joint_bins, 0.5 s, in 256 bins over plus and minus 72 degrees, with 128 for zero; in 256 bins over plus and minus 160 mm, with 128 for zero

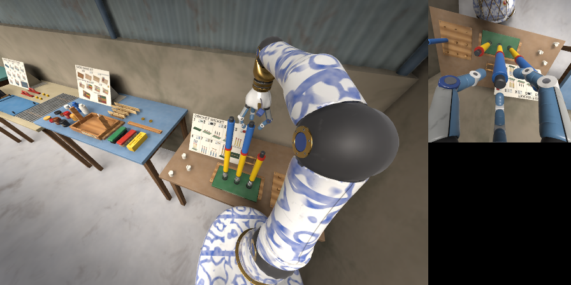R joints -2 8 0 88 0 85 -51, 466 9 537, 0 0 -100, 61 79 0, 55, tips 0 -36 147, 31 18 147, -30 18 147. Torso joints 575. Base. Camera 19 153 917, 66 2 -75, 2 -100 0

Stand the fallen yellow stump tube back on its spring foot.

134 127 124 112 128 145 118 100 128 128 128 128 128 128 128 128 128 128 128 128 128
